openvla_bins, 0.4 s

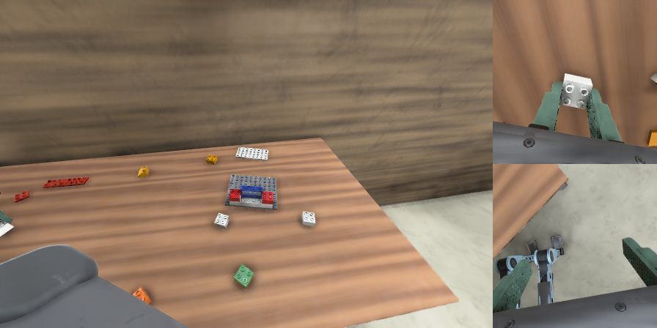R 404 192 164, 1 74 67, 93 24 -27, 110. L -636 156 440, 0 74 67, -32 63 -70, 30. Base. Head 21 42. Camera 453, 0 -74 -67

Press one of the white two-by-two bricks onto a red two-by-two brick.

128 128 128 128 128 128 255 204 115 130 128 121 123 0 128 128 128 128 128
